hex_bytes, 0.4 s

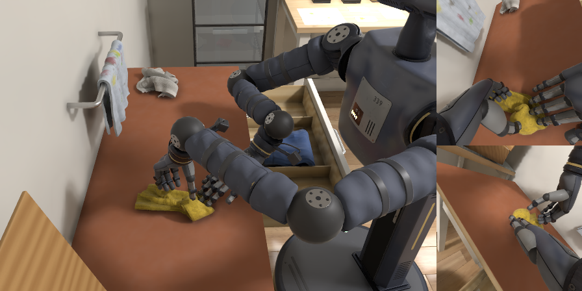R 56 803 770, -6 100 -3, -89 -7 -46, 30, tips 55 104 74, 27 144 97, 4 154 102, -18 145 97, -40 123 85. L -85 740 735, 14 97 -18, 61 -23 -76, 60, tips 15 -9 124, 21 -84 125, 4 -84 125, -13 -85 122, -28 -86 110. Base. Camera 1550, 0 63 77, 100 0 0

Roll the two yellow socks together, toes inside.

800800800800800800B1A8008008008008008008008008008008008008008008008188F57D8B0A8088035FC800800800800800800800800800800800800800800800800800800
